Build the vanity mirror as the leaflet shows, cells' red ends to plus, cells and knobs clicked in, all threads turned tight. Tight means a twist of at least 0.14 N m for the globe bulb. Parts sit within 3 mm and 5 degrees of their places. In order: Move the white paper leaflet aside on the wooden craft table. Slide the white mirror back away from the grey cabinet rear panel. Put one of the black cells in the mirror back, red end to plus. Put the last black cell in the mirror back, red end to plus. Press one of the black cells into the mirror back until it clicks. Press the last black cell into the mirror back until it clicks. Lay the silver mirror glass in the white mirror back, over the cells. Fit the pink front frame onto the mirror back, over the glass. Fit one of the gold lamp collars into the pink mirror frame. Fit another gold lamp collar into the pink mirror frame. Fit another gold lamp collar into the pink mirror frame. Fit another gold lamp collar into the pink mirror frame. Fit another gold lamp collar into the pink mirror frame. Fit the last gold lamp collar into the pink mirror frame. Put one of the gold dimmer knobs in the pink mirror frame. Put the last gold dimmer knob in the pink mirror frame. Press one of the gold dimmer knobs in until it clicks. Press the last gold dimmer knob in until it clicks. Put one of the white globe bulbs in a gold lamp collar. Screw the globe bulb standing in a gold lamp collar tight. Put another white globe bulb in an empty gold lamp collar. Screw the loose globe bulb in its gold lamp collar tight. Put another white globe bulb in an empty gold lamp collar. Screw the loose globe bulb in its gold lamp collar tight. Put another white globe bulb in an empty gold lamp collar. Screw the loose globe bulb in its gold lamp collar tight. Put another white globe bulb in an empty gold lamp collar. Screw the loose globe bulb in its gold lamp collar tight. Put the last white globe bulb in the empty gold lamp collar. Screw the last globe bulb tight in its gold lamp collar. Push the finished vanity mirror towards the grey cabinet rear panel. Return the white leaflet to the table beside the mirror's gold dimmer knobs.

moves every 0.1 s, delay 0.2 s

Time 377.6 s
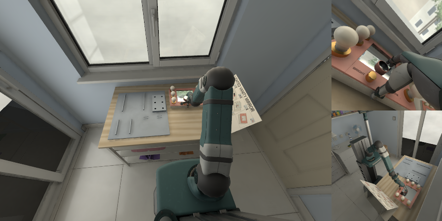C552 R548677421501597525508475597094t518497625i524606624m506606625e545558334 E495552

Rt498502501
Rt498500500
Rt498499500
Rt498498499
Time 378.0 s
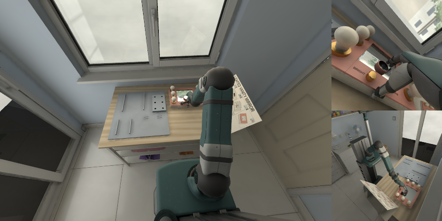C552 R548677421501597526508474596095t517496625i524606624m506606625e545558333 E495552

R500499498t499497499
R500499492t499495499
R500493489499500500500t500494498
R500485490498500500500
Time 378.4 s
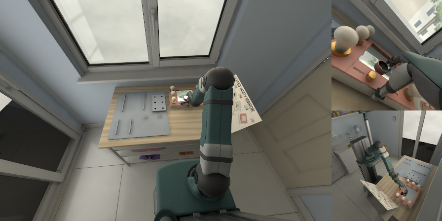C552 R548676420501597526508474596096t515493625i524606624m506606625e545558333 E495552

R502476493496500500500t500513501i500488501m500488500
R503470494494501501500
R509464492492504503500i500488500m500488500
R519459488489508505500i500489500m500488500
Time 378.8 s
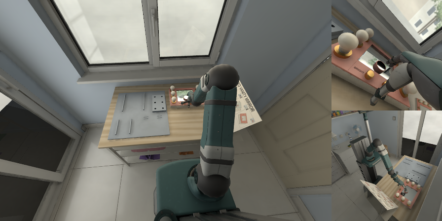C552 R549669417502598522508478597089t515495624i524598626m506600625e545550326 E495552

R528455484487512507500i500488500m500488500
R533453482486515508500t500502498i500488500m500488500
R537454482486517509500t500507499i500488500m500488500
R541457483487519510500t500509500i500495500m500490500
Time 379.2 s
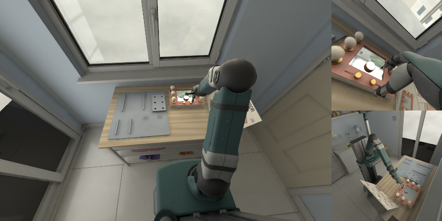C552 R557652410495600507522495597065t515504625i524583626m506584625e548540313 E495552

R545462484488522510500t500510500i500495500m500495500
R547466486490523510500t500511500i500497500m500497500
R547469487492524510500t500502500m500498500
R548470487492524510500t501513498i499491499m500491498
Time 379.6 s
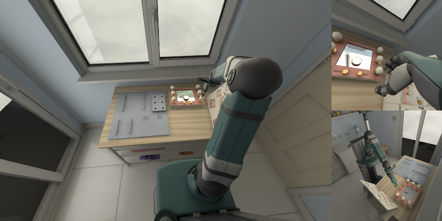C552 R573634403480598493548516586045t515514625i524574626m506574625e552536305 E495552

R548471487492524509500t500504499i500497499m500498499
R548472487493524509500t501517497i499493499m500494498
R548472486493524509500t500498501i500504501m500505501
R547472486493524508500m500504501
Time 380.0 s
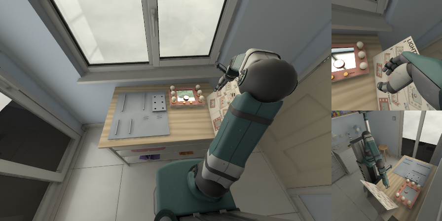C552 R591621398464593492571533562030t515524624i523568625m506568624e558537304 E495552

R547474486494524508500
R547478486494524508500
R544486487494521507500
R538497489495516505500
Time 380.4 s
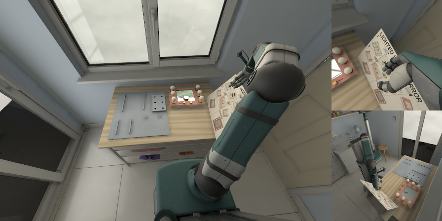C552 R611609392451587499583547529034t515522625i523571626m506572625e567541307 E495552

R533506491497513504500
R530512493498511503500
R529515493498509502500
R527515494498508502500
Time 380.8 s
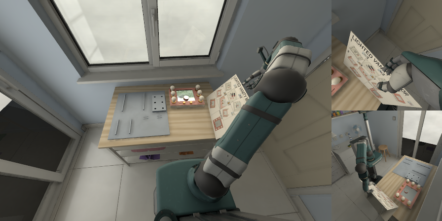C552 R626608388445583506584554506035t515522625i523572626m506572625e576548311 E495552

R519510495498506502500
R509505498
hold
hold
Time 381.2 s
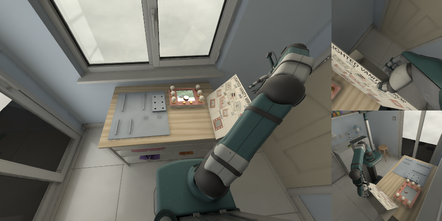C552 R636613386443582509582557496035t515522625i523572626m506572625e582553313 E495552

hold
R496505500t500507500i500493500m500496501
R493511500499499501500
R491514501498499502500t500506500m500495500
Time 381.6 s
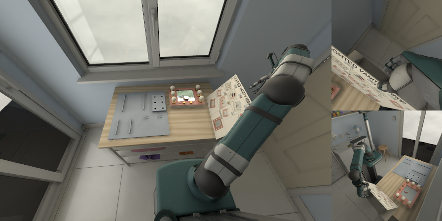C552 R636614386444582509582557496035t515522625i523571626m506572625e581553313 E495552

R491514502498499502500t500503499i500497499
R491514501498499502500t501511497i500494498m500494498
R492513500498498502500t500504499i500497499m500497499
R493512500t500509498i500495499m500495498
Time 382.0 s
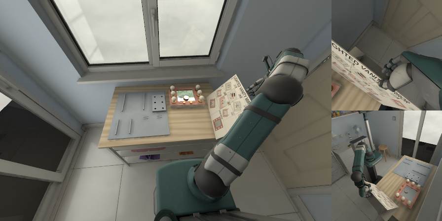C552 R632620387442581506581559496021t516529624i523564625m506566625e581553314 E495552

R494510501t499498502i500498501m500497501
R495508501500499500500t499499501
R495508500t499500501i500498501m500497501
R497506500t500503500i500496500m500495500
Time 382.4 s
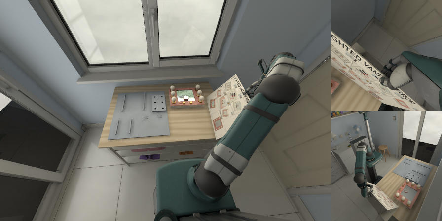C552 R629624387440580504580560496010t515535624i523559625m506561625e580553315 E495552

Rt500504500i500495500m500495500
Rt500504500i500495500m500495500
Rt500504500i500495500m500495500
Rt500499500i500496500m500495500
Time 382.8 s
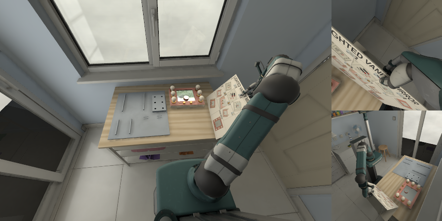C552 R628626387440580503580560496004t515537624i524555626m506556625e580553315 E495552

Rt501511496i499494497m500496497
Rt503523490i497490495m499491494
Rt504531485i496486493m499488492
hold
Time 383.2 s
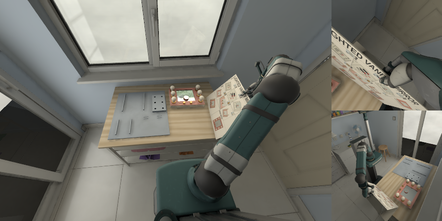C552 R628626387440580503580560496000t515538624i524552625m506552625e580553315 E495552

Ri497485493
hold
Rm496488493
hold
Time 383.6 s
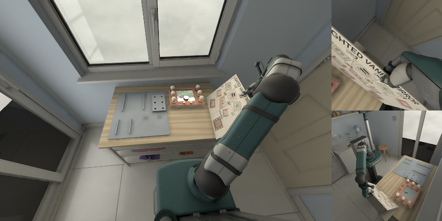C552 R628626387440580503580560496000t516540624i525552625m509552624e580553315 E495552

hold
hold
R499499500
hold
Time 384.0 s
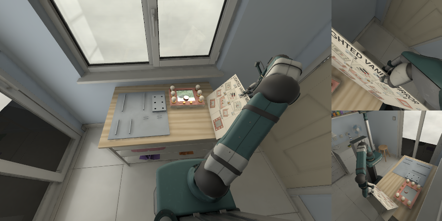C552 R628626387440580503580560496000t516539624i526551625m503552624e580553315 E495552

hold
R500499500
hold
R499497500
R498494500
R497492500t502530485i493485493
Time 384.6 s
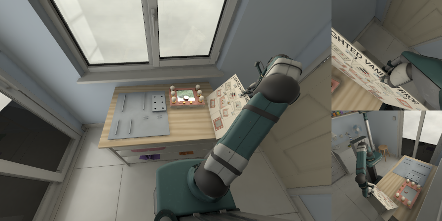C552 R627626387440580503580560496000t516539624i526551625m503552624e580553314 E495552

R497491500500499500500
R498486500
R499480499
R499475499
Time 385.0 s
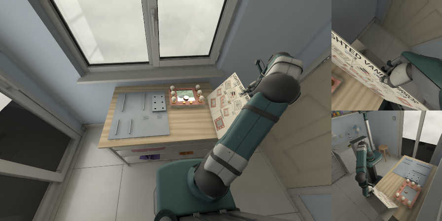C552 R626622387440580503580560497000t516539624i528550625m503552624e579552314 E495552

R499471499i492485492
R499469500
R500469500
R500469500
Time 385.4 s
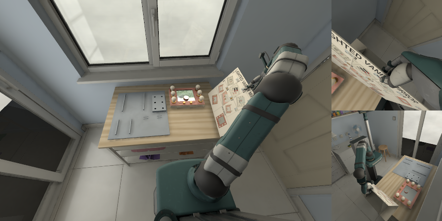C552 R626610387440580503580560497000t514539624i523552625m503552624e578550313 E495552

R500469499
R499470499
R499471500
R499479500
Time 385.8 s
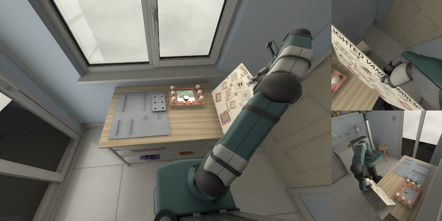C552 R626598387440580503580560497000t514539624i521552625m503551624e578551313 E495552

R500490500
hold
hold
hold
